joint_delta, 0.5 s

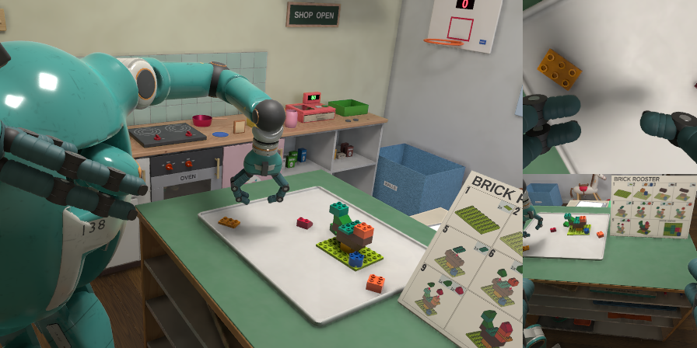R joints 31 62 50 128 -63 94 -94, 338 -285 413, 48 75 -46, 85 -53 2, 126, tips 0 -75 146, 12 74 147, -12 74 147. L joints 24 85 -16 131 -101 97 73, 302 385 82, -10 14 -98, 91 41 -3, 44, tips 0 32 130, 12 -30 130, -12 -30 131. Torso joints 453. Base. Camera 614 -641 591, -27 89 -38, 95 31 6

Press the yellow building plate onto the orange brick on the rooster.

R500500500500500500500500 L234530677545493356823501t500500500i500500500m500500500 B500500500
